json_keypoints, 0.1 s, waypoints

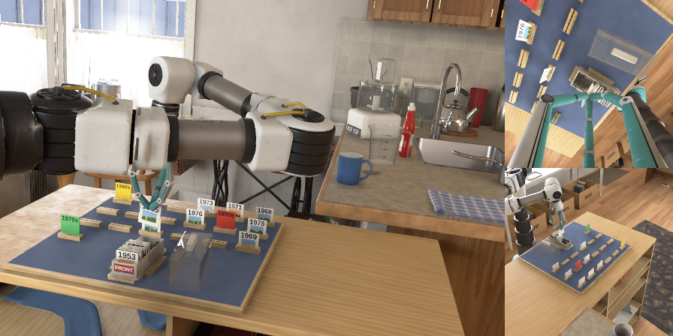R 279 -464 149, 9 7 -99, -70 71 -1, 0, tips 0 -7 199, 4 3 199, -5 3 199. Base. Camera -772 -22 561, 80 -54 -27, -54 -84 8
{"arm": {"points": [268.2, -472.6, 268.5, 285.8, -470.7, 149.4, 271.8, -456.5, 149.2], "thumb": [0.0, -7.5, 199.2], "index": [3.6, 3.4, 199.1], "middle": [-4.6, 3.3, 198.9]}, "base": [0.0, 0.0, 0.000]}

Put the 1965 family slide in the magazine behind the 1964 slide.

{"arm": {"points": [266.8, -454.3, 231.6, 287.8, -454.3, 112.6, 266.9, -433.2, 112.6], "thumb": [0.0, 5.8, 194.4], "index": [-12.9, -7.4, 191.4], "middle": [11.7, -6.3, 191.3]}}
